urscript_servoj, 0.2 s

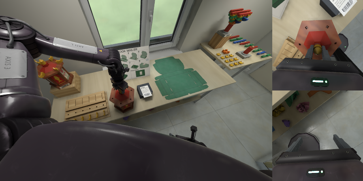R joints -60 5 10 132 -18 -52 17, 230 -260 88, 34 0 -94, 0 -100 0, 110. L joints 105 42 -125 111 -62 1 -51, 428 193 209, 0 0 -100, -46 -89 0, 27. Torso joints 784. Base. Camera 119 15 772, 51 11 -85, 22 -98 0
servoj([-1.0419, 0.0876, 0.1743, 2.3097, -0.3071, -0.8989, 0.3036]) # right
rq_move(0) # right
servoj([1.8247, 0.7333, -2.1872, 1.9342, -1.0902, 0.0226, -0.8965]) # left
rq_move(192) # left
set_torso([0.784])
set_base([0.000, 0.000, 0.0000])

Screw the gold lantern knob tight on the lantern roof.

servoj([-1.0419, 0.0876, 0.1736, 2.3106, -0.3063, -0.9001, 0.3032]) # right
servoj([1.8406, 0.7235, -2.2178, 1.9371, -1.0662, 0.0283, -1.1863]) # left
rq_move(255) # left
set_base([0.000, 0.000, 0.0004])
